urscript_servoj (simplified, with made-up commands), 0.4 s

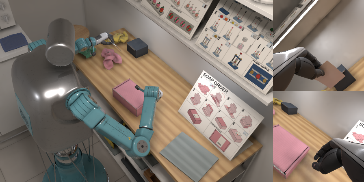R joints 39 43 -32 115 49 -78 38, 486 -186 939, -12 24 -96, 98 18 -7, 7, tips 15 37 123, 21 59 125, 4 59 125. L joints 6 36 1 111 11 -27 25, 572 365 983, 73 1 -69, -69 0 -73, 0, tips 15 -41 125, 21 -51 125, 4 -51 125. Torso joints 322. Base. Camera -255 -1020 2170, 42 56 -72, 81 -58 2
right: servoj([0.6731, 0.7446, -0.5662, 2.0070, 0.8552, -1.3634, 0.6710])
right: rq_move(236)
right: set_thumb([0.015, 0.037, 0.123])
right: set_index([0.021, 0.059, 0.125])
right: set_middle([0.004, 0.059, 0.125])
left: servoj([0.1122, 0.6235, 0.0261, 1.9449, 0.1928, -0.4734, 0.4414])
left: rq_move(255)
left: set_thumb([0.015, -0.041, 0.125])
left: set_index([0.021, -0.051, 0.125])
left: set_middle([0.004, -0.051, 0.125])
set_torso([0.322])
set_base([0.000, 0.000, 0.0000])

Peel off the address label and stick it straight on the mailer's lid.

right: servoj([0.6767, 0.7429, -0.5681, 2.0044, 0.8555, -1.3661, 0.6693])
right: rq_move(241)
right: set_thumb([0.015, 0.039, 0.123])
right: set_index([0.021, 0.055, 0.124])
right: set_middle([0.004, 0.058, 0.125])
left: servoj([-0.0159, 0.4035, -0.0033, 2.2033, -0.0557, -0.6168, 0.4479])
left: set_thumb([0.017, -0.062, 0.116])
left: set_index([0.020, -0.038, 0.120])
left: set_middle([0.005, -0.044, 0.121])
set_base([0.000, 0.000, -0.0002])
